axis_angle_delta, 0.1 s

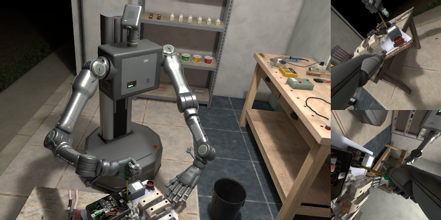R 699 -383 168, 81 45 -38, -52 85 -10, 0, tips 77 114 94, 26 52 83, 6 54 75, -14 53 67, -34 52 57. L 749 -156 -3, 2 -7 -100, -10 99 -7, 35, tips 66 -123 88, 32 -170 115, 5 -182 121, -21 -172 116, -48 -146 102. Camera 1314 -894 1015, -61 60 -51, 65 75 10

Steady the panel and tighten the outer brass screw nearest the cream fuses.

right position: 0.8 -1.5 -0.3; rotation: 0.09 0.08 -0.99 13.1; thumb: 0.0 0.0 0.1; index: 0.1 0.0 -0.4; middle: 0.0 0.2 -0.4; ring: 0.0 0.2 -0.2; little: 0.0 0.1 -0.1
left position: -0.3 0.4 -0.5; rotation: 0.95 0.26 0.20 2.4; gripper: 2.1; thumb: 0.0 0.0 0.0; index: 0.0 0.0 0.0; middle: -0.2 1.2 1.2; ring: 0.0 0.0 0.0; little: 0.0 0.1 0.1
